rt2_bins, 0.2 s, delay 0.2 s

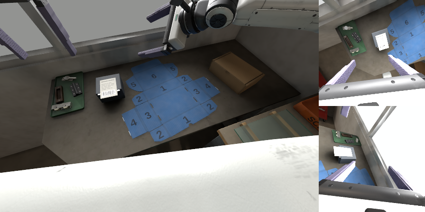R 589 -13 1022, 56 66 -50, 81 -32 49, 128. L 484 278 1053, 0 0 -100, 0 -100 0, 128. Base. Head -7 59. Camera 138 -8 1265, 52 -6 -85, -12 -99 0

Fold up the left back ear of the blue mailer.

0 124 104 97 109 168 95 0 128 128 128 128 128 128 0 128 128 128 128 128
